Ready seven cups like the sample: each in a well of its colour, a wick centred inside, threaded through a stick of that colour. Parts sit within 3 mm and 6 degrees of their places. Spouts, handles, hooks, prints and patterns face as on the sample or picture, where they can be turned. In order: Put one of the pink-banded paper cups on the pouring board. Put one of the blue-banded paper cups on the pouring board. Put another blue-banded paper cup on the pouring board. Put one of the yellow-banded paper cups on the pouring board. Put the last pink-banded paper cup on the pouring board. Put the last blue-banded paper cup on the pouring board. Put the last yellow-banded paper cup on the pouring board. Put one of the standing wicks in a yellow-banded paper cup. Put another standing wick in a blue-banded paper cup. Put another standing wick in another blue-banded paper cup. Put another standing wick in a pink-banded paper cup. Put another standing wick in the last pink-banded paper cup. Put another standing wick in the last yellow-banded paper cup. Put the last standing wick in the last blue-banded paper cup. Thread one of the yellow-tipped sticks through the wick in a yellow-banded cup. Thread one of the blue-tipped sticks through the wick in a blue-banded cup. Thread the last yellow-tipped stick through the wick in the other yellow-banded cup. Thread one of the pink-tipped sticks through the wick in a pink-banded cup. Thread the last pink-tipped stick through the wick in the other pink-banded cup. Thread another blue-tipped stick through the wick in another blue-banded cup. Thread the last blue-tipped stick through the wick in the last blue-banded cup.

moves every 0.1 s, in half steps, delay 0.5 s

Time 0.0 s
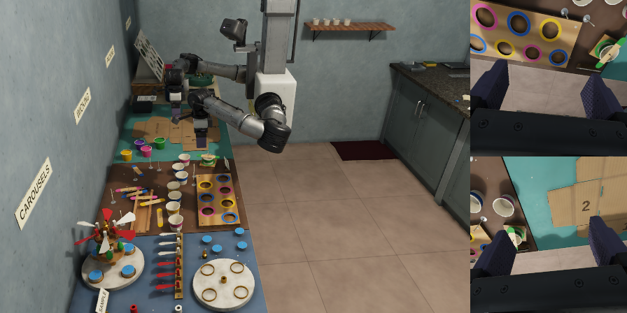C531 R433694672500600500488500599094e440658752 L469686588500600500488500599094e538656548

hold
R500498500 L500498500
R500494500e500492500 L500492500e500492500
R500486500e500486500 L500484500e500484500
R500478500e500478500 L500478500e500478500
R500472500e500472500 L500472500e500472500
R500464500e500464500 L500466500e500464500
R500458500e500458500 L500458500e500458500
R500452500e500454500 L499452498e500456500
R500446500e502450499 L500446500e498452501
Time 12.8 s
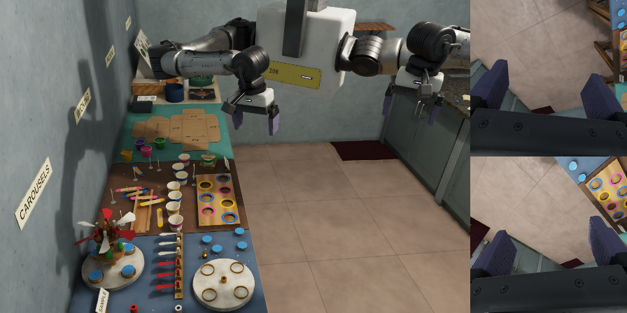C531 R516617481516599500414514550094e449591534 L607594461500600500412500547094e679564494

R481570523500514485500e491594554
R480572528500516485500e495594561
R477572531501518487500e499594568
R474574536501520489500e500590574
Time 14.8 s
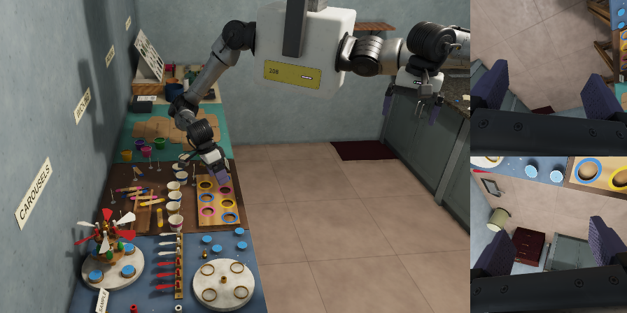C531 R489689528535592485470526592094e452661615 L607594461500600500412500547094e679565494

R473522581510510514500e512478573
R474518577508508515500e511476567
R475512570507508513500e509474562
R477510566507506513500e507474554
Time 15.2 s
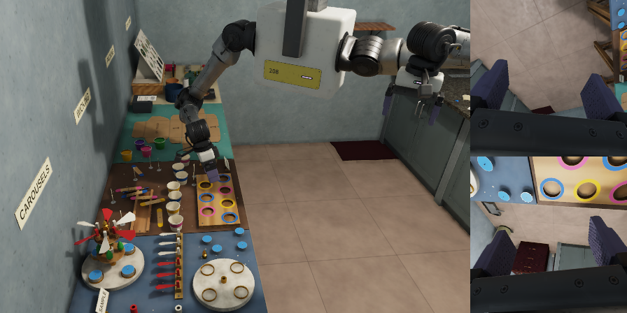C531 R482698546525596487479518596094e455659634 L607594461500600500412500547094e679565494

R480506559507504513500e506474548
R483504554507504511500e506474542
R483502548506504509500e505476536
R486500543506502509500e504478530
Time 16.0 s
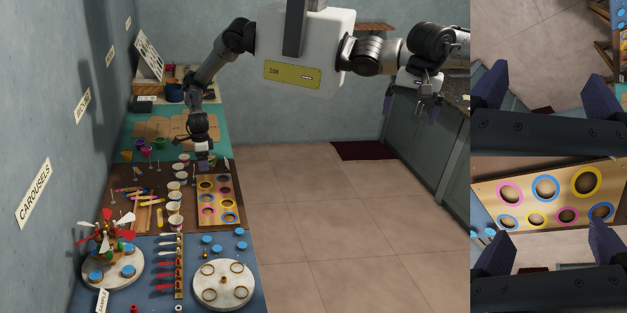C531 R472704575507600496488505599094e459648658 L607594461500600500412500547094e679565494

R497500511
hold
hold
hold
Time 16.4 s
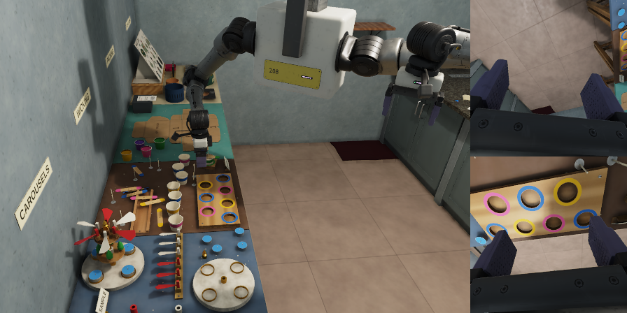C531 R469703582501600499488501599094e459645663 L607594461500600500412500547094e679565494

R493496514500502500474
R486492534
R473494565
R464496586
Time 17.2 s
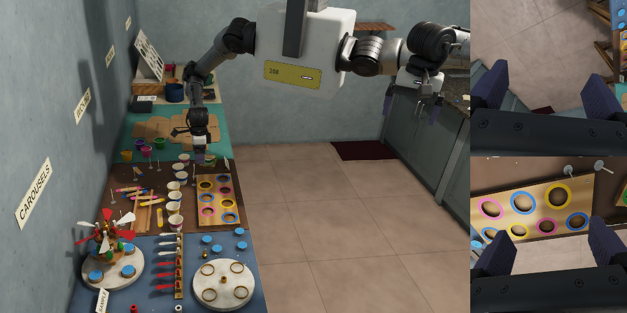C531 R467702588500600500489500599084e458637670 L607594461500600500412500547094e679565494

R471502565e579488552
R468508576e641530559
R465518591e661546548
R463538592e636550523
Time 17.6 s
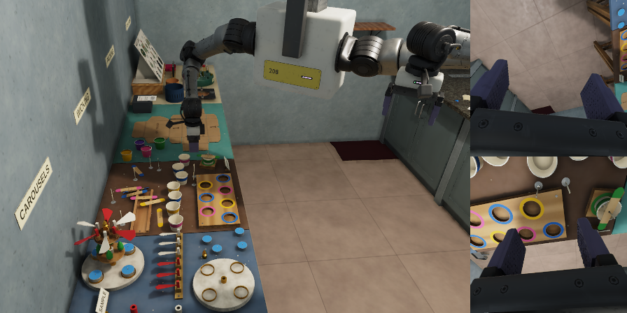C531 R459702608500600500489500599068e456616682 L607594461500600500412500547094e679565494

R466558579e605560498
R477580557e587582476
R488592536e564586461
R495584514e532566465
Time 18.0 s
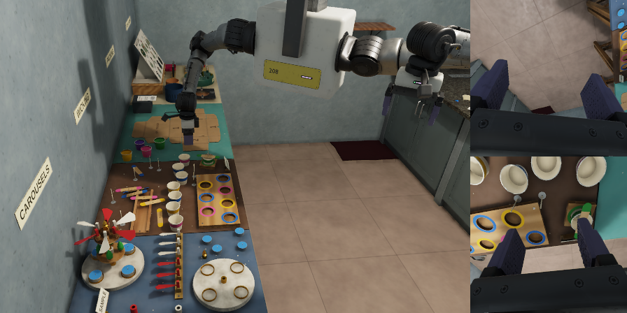C531 R452703623500600500489500599068e479618692 L607594461500600500412500547094e679565494

R499562502
R498532499
hold
hold
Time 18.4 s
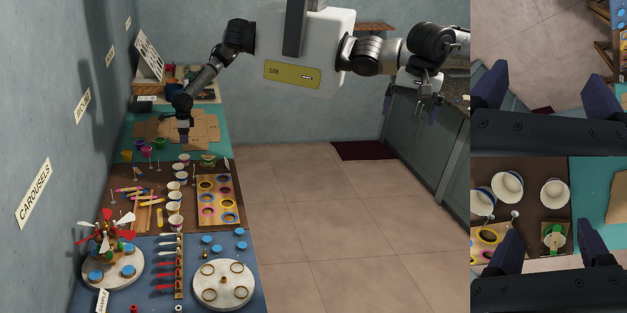C531 R445716639500600500489500599068e497632689 L607594461500600500412500547094e679565494

hold
R500516500
R500532500
R500548498
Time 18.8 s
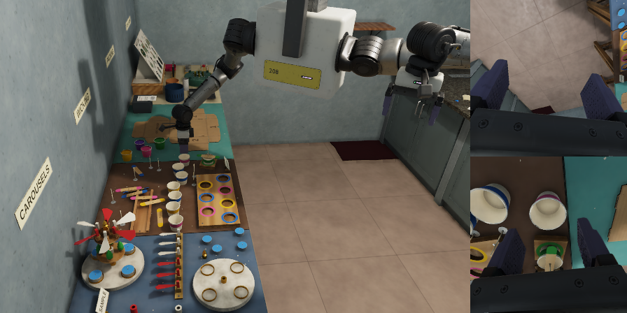C531 R445727640500600500489500599068e498638685 L607594461500600500412500547094e679565494

R500556500
R500550500
R500536500
R500518500
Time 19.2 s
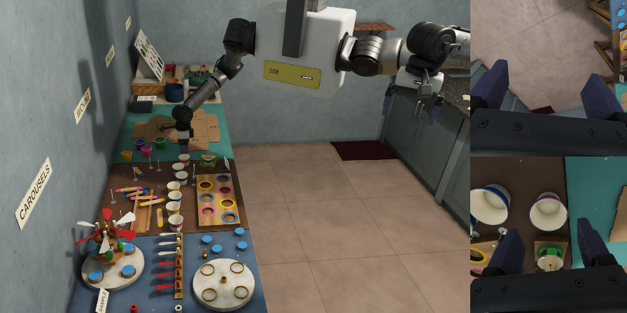C531 R445729640500600500489500599068e498639684 L607594461500600500412500547094e679565494

hold
hold
R500498500500500500483
hold
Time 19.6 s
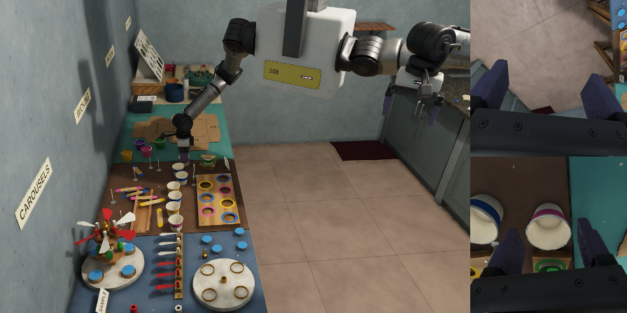C531 R445739640500600500489500599068e497645680 L607594461500600500412500547094e679565494

hold
hold
hold
hold
hold
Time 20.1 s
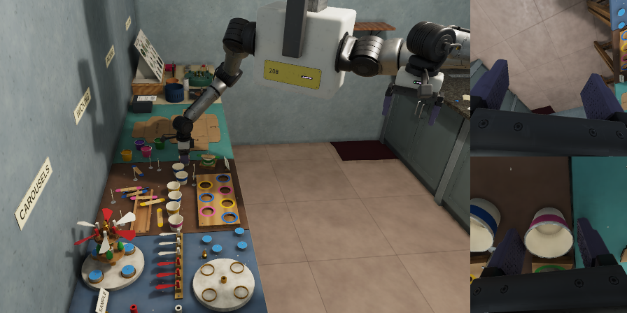C531 R445740639500600500489500599068e497645679 L607594461500600500412500547094e679565494

hold
hold
hold
hold
hold
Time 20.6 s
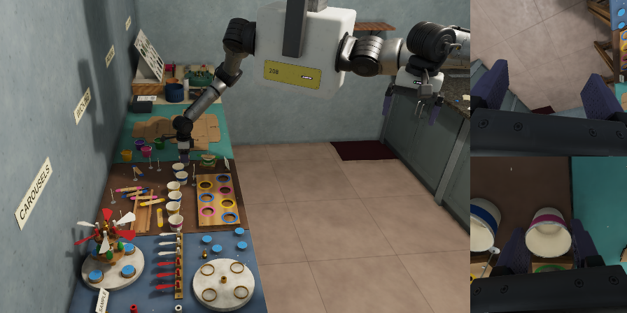C531 R445740639500600500489500599051e497645679 L607594461500600500412500547094e679565494

hold
R500482500
R502460500
R508432492
R517416479
R535420458
R551436442
R566460427
R572480420
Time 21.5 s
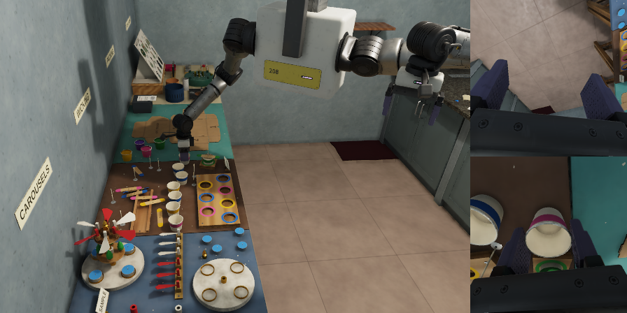C531 R445735639500600500489500599051e498641683 L607594461500600500412500547094e679565494

R573494415
R573498415
R574500417
R574500417
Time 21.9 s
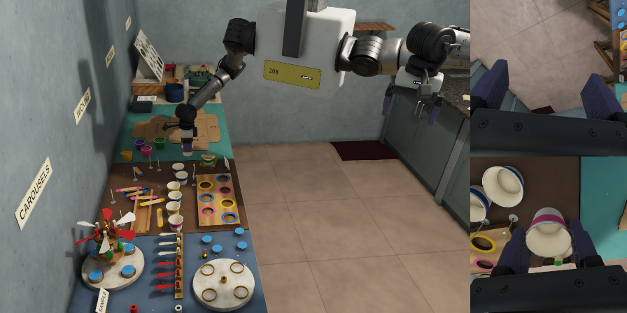C531 R453719630500600500489500599051e503639685 L607594461500600500412500547094e679565494

R572502418
R572502418
R572510418
R569522421
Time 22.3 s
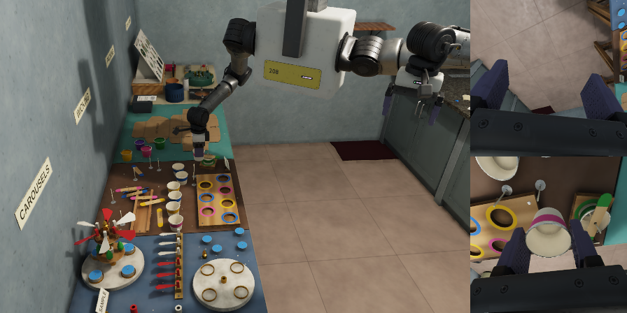C531 R468718613500600500489500599051e511648677 L607594461500600500412500547094e679565494

R559544433
R547562449
R528562470
R511548487
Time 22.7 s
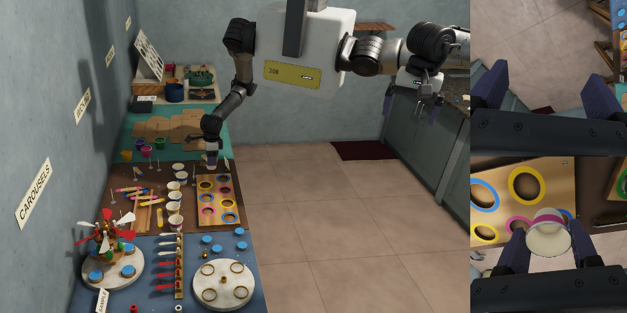C531 R484718596500600500489500599051e520657666 L607594461500600500412500547094e679565494

R502526500
R500510502
hold
R498500500
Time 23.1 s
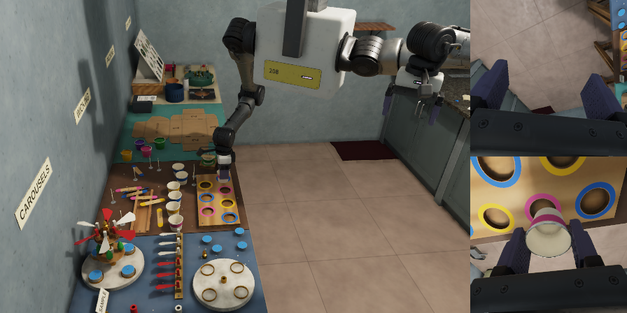C531 R495728583500600500489500599051e525663656 L607594461500600500412500547094e679565494

hold
hold
hold
hold
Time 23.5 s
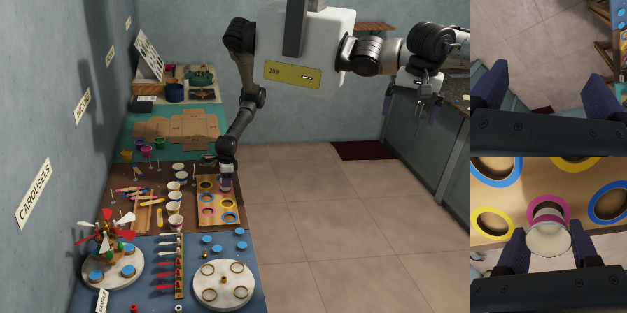C531 R496733582500600500489500599051e525663655 L607594461500600500412500547094e679565494

hold
R498512500e492500500
R500526500e491504498
R500528500
R502522500500500500512
R500512500
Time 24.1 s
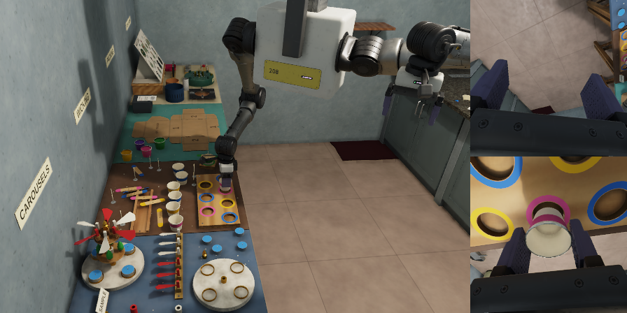C531 R496733582500600500489500599051e525663655 L607594461500600500412500547094e679565494

hold
hold
hold
hold
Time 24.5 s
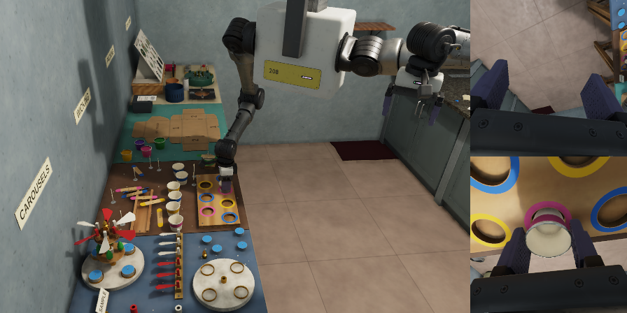C531 R496738582500600500489500599051e524664654 L607594461500600500412500547094e679565494

hold
hold
R500482500500500500504
R499464502500502500500
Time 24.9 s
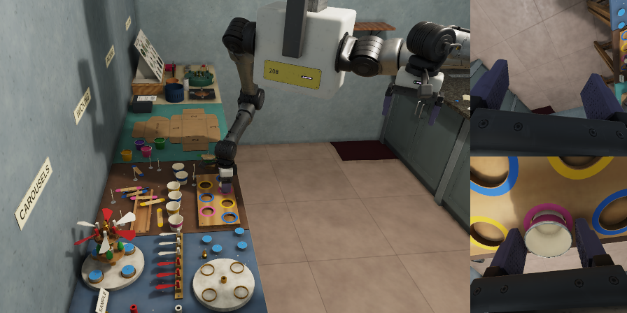C531 R495739582500600500489500599063e524664654 L607594461500600500412500547094e679565494

R489448507500514500500
R475444517500528500500
R450450531500534500500
R429464547500534500500
R415478555500530500500
R411490558500528500500e468492520
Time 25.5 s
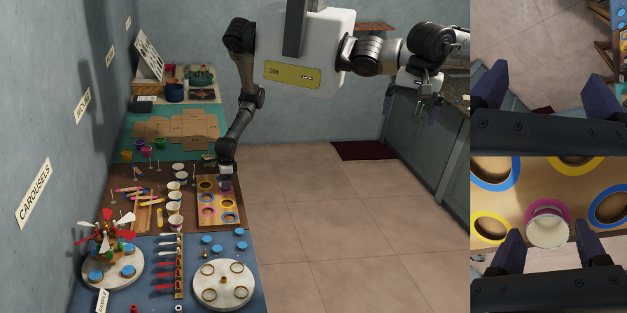C531 R495732583500600500492500600064e525663655 L607594461500600500412500547094e679565494

R411498558500528502500e466494519
R410500558500528502500
R411500558500528500500
R410500558500528500500
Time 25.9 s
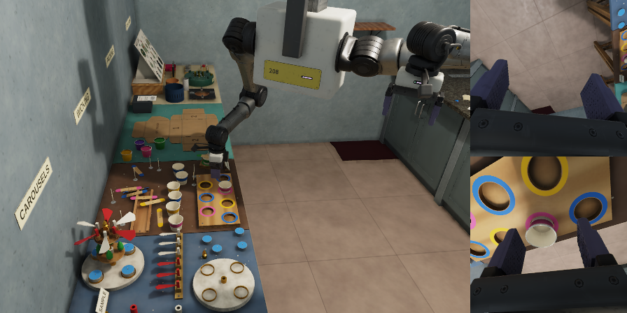C531 R482724591500600500516500599067e525661659 L607594461500600500412500547094e679565494

R410502558500526500500
R413504555500524502500
R422510549500526502500
R436516541500528500500
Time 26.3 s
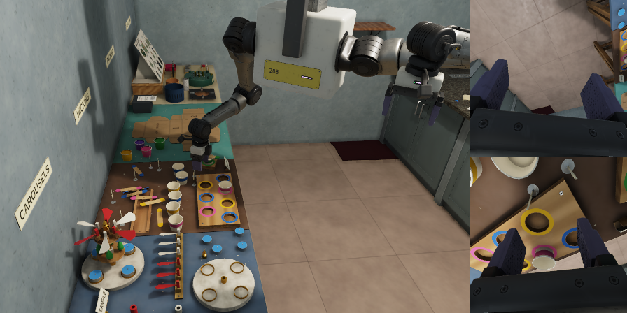C531 R463724603500600500536500593067e518660662 L607594461500600500412500547094e679565494

R463522526500522500500
R484524510502514500500
R499516502
hold
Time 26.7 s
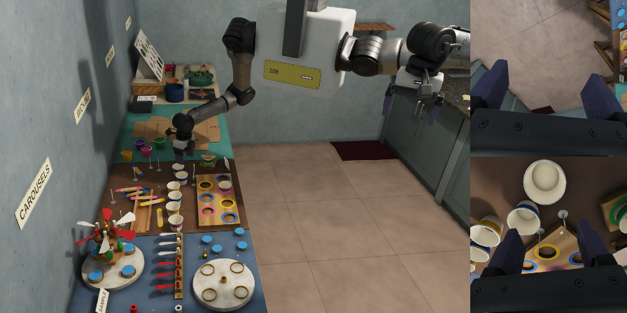C531 R445725615500600500553501585067e510661662 L607594461500600500412500547094e679565494

hold
hold
hold
hold
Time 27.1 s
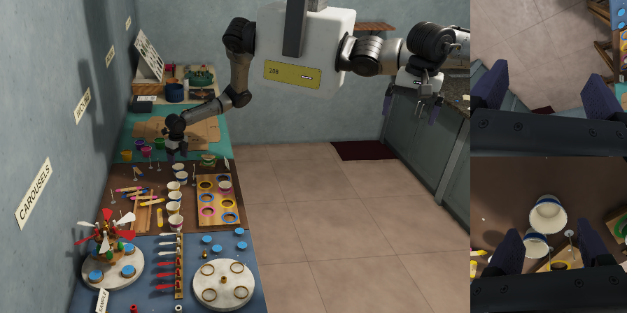C531 R440729618500600500562500578067e508663659 L607594461500600500412500547094e679565494

R500512500
R500526498
R500540498
R500546500
R500542500
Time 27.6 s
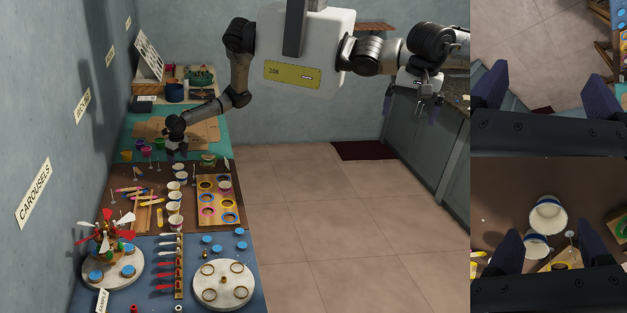C531 R440729618500600500562500578067e508663659 L607594461500600500412500547094e679565494

R502530500
R500516500
hold
hold
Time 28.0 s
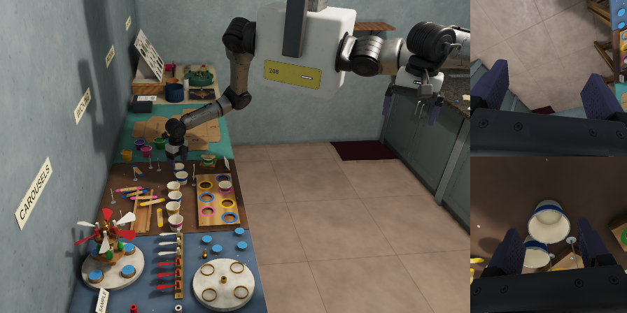C531 R440736618500600500562500578067e507665657 L607594461500600500412500547094e679565494

R500500500500500500484
hold
hold
hold
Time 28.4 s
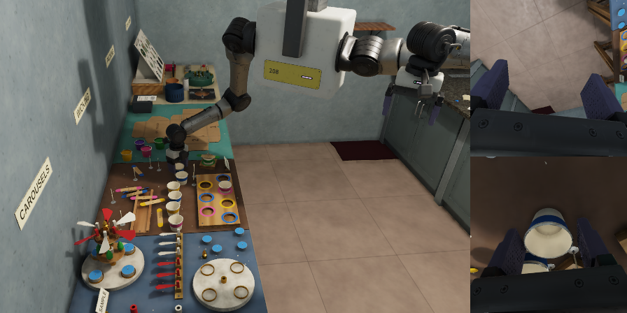C531 R440740618500600500562500578067e507666655 L607594461500600500412500547094e679565494

hold
hold
hold
hold
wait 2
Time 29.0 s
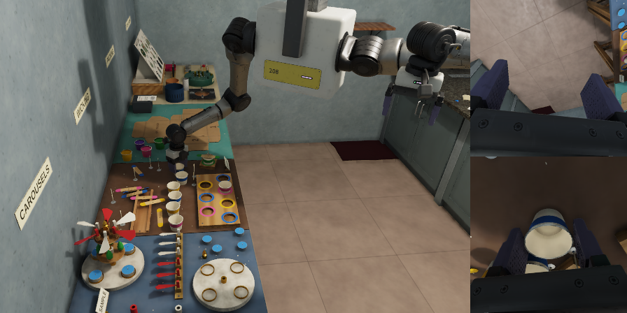C531 R440740618500600500562500578053e507666655 L607594461500600500412500547094e679565494

R500480500
R502458500500496500500e502486522
R512432497500486500500e507476537
R529416493500476500500e514470546
R554420486500472500500
R578436480500472500500
R597460475500472500500
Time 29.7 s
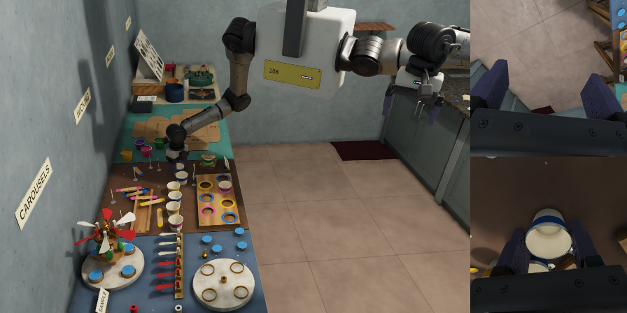C531 R440738618500600500562500578052e507664657 L607594461500600500412500547094e679565494

R605480473500474500500
R609494472500478498500
R609502472500478498500
R607512473500478500500
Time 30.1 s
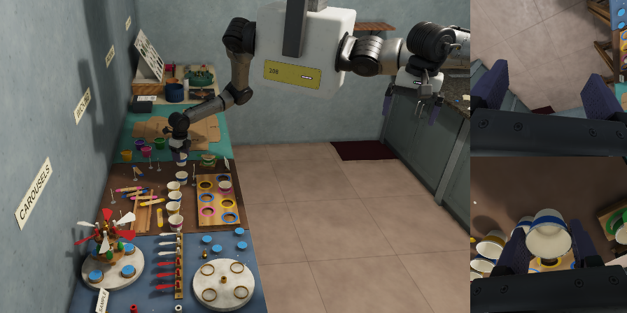C531 R448722616500600500548500588052e513658666 L607594461500600500412500547094e679565494

R603522474500476500500e550480504
R589544475500474500500
R568562483500472498500
R540562488498478499500
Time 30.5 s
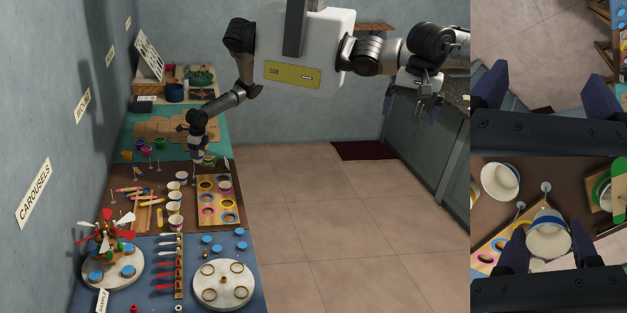C531 R469718611500600500532500595052e526653668 L607594461500600500412500547094e679565494

R516548496498488500500
R502528500500496500500
hold
hold
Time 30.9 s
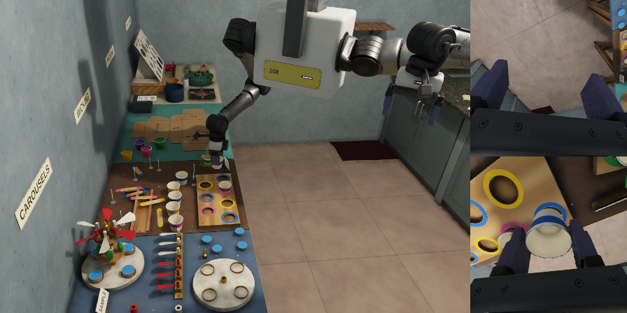C531 R489725606499600500514500599052e534651668 L607594461500600500412500547094e679565494

hold
R500514502
R500526500
R500530500
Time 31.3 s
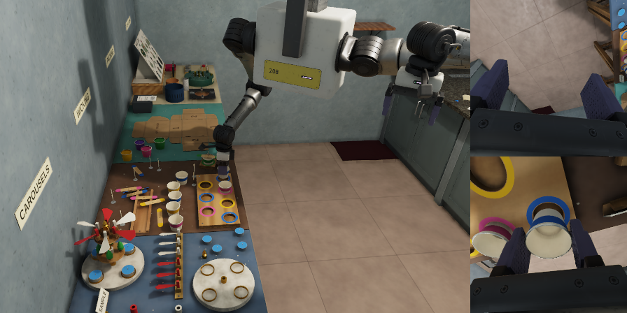C531 R493733605500600500506500600052e533653667 L607594461500600500412500547094e679565494

R500522500500500500512
R500512500
R500504500
hold
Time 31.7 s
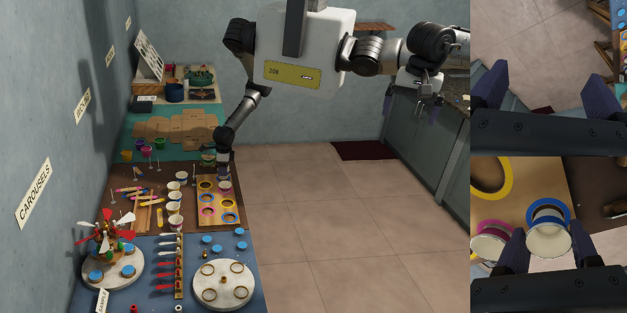C531 R493736605500600500506500600052e533653666 L607594461500600500412500547094e679565494

hold
hold
hold
hold
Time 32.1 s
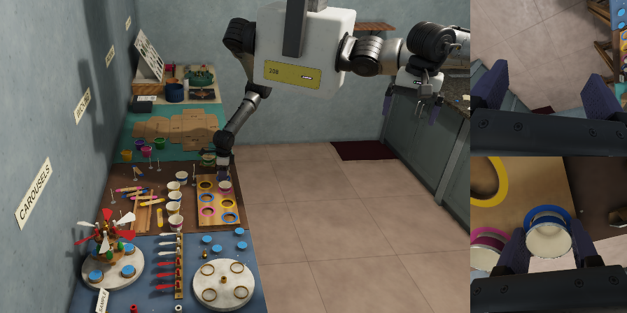C531 R493739605500600500506500600059e532654665 L607594461500600500412500547094e679565494

R500478500500500500504
R496456499
R469438500500502500500
R437434495500506500500
R407448493500506500500e437516504
R393472492500506500500e418526494
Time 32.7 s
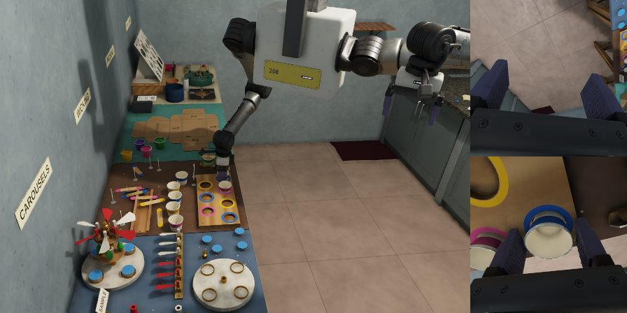C531 R493738605500600500506500600064e533654665 L607594461500600500412500547094e679565494

R383490493
R382498491500504500500
R385506492500504500500
R391512493500504500500
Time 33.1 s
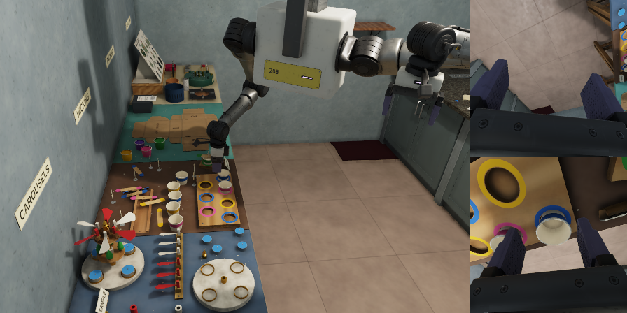C531 R482725604500600500509500600068e526654668 L607594461500600500412500547094e679565494

R420522495500504500500
R456528497
R487522499500502502500
hold
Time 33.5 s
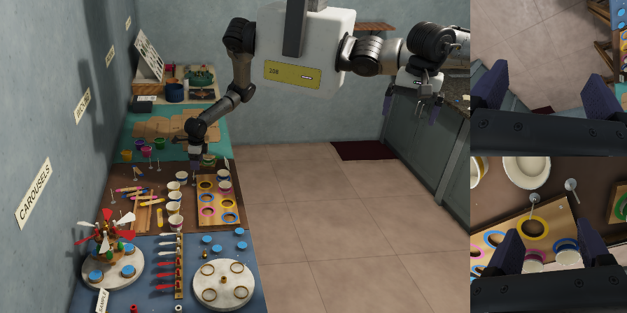C531 R457724602500600500512500599068e508660664 L607594461500600500412500547094e679565494

hold
hold
hold
hold
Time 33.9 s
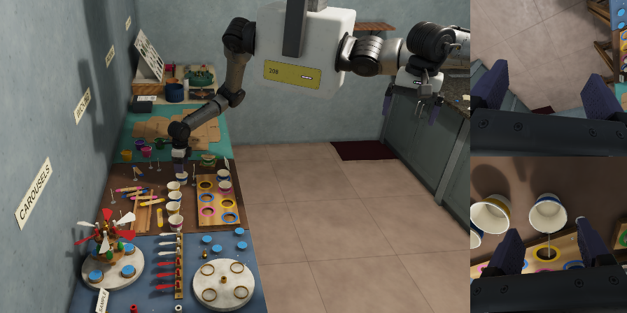C531 R446729601500600500515500599068e500663659 L607594461500600500412500547094e679565494

hold
R502502500
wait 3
R500510500
R500524500
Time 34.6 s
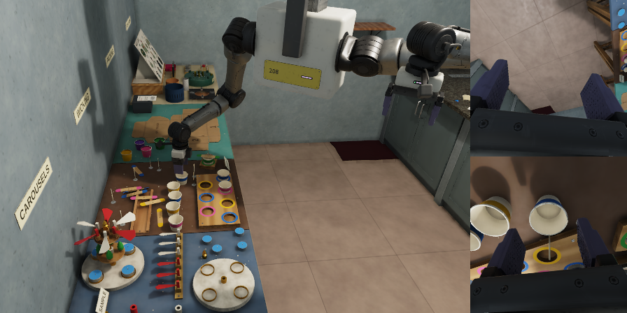C531 R446729601500600500515500599068e500663659 L607594461500600500412500547094e679565494

R500540500
R500546500
R500540500
R500528500
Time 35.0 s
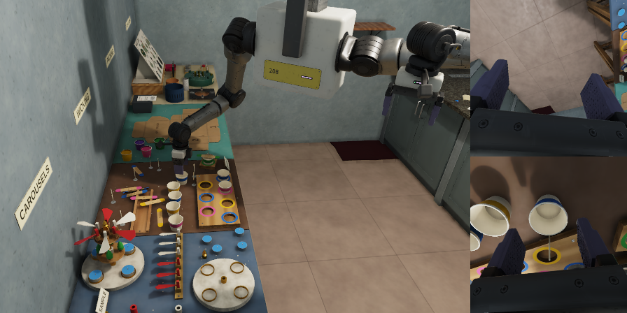C531 R446730601500600500515500599068e501663659 L607594461500600500412500547094e679565494

R500516500
hold
R500500500
R498498500500500500483
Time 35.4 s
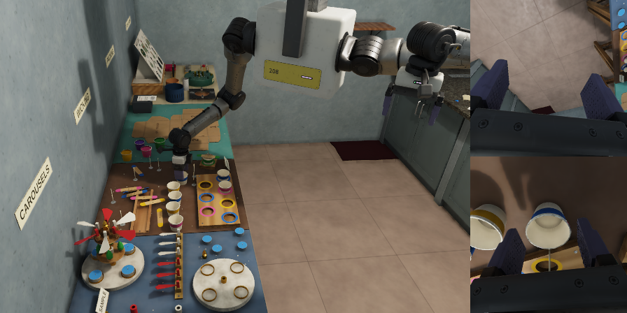C531 R446738601500600500515500599068e501665656 L607594461500600500412500547094e679565494

hold
R500500500
hold
hold
hold
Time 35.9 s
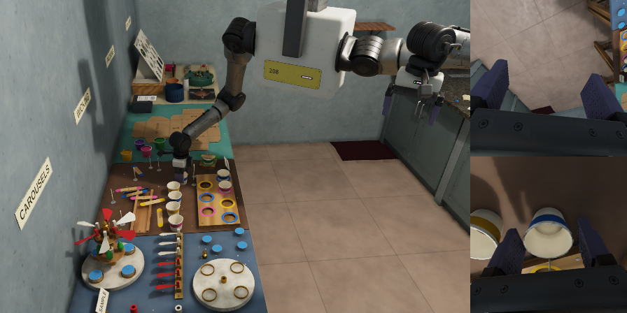C531 R446740601500600500515500599068e501665655 L607594461500600500412500547094e679565494

hold
hold
hold
hold
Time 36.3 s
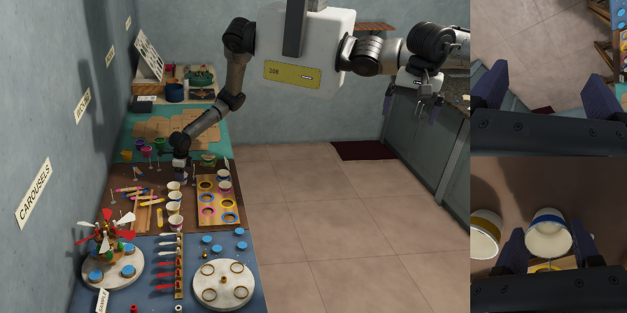C531 R446740601500600500515500599053e500665655 L607594461500600500412500547094e679565494

R500480500
R500454500500498500500
R503422495500494500500
R513406486500490500500
R532416465500488498500
R554438443500486498500
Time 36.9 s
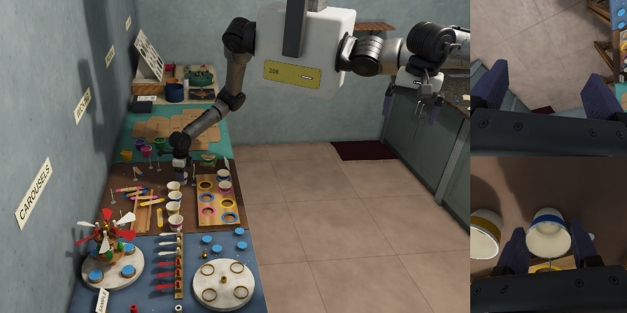C531 R446739601500600500515500599051e501665656 L607594461500600500412500547094e679565494

R569468423500486500500e508516475
R577490414500486500500
R579508414500488500500
R578518416500488498500
